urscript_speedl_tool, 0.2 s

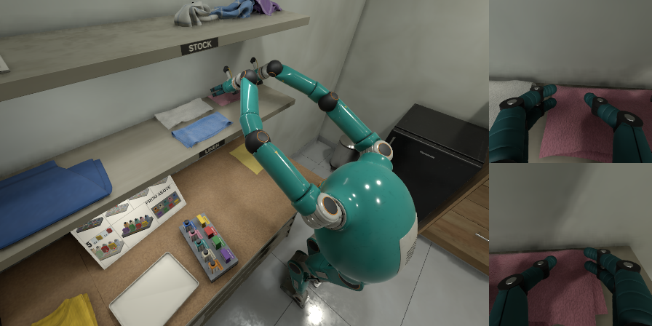R 15 508 1151, -60 53 60, 71 -1 71, 41, tips 0 -30 146, 12 28 147, -12 29 147. L -103 508 1029, -60 53 60, 70 -1 71, 41, tips 0 29 146, 12 -29 147, -12 -29 147. Base. Camera 949, 3 70 71, 100 -5 0

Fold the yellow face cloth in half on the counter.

speedl(in_tool([0.006, 0.003, -0.112, 0.01, -0.04, 0.02]), a=5) # right
rq_move(172) # right
set_thumb([0.000, 0.000, 0.000]) # right
set_index([0.000, 0.000, 0.000]) # right
set_middle([0.000, 0.000, 0.000]) # right
speedl(in_tool([0.005, 0.001, -0.111, 0.01, -0.07, 0.01]), a=5) # left
rq_move(172) # left
set_thumb([0.000, 0.000, 0.000]) # left
set_index([0.000, 0.000, 0.000]) # left
set_middle([0.000, 0.000, 0.000]) # left
set_base([0.000, 0.000, 0.00])
